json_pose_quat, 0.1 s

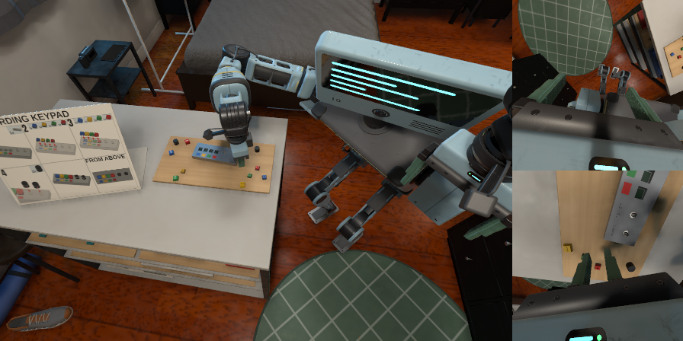R 485 -219 69, 0 0 -100, -36 -93 0, 24. L 355 248 373, 0 0 -100, 0 -100 0, 110. Base. Camera 693 236 766, -27 -47 -84, -83 56 -4
{"right": {"position": [0.485, -0.219, 0.069], "rotation": [0.002, 0.983, -0.182, 0.000], "gripper": 0.024}, "left": {"position": [0.355, 0.248, 0.373], "rotation": [0.000, 1.000, 0.000, 0.000], "gripper": 0.110}, "base": [0.000, 0.000, 0.000]}

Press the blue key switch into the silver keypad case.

{"right": {"position": [0.463, -0.180, 0.057], "rotation": [0.002, 0.977, -0.212, 0.000]}}
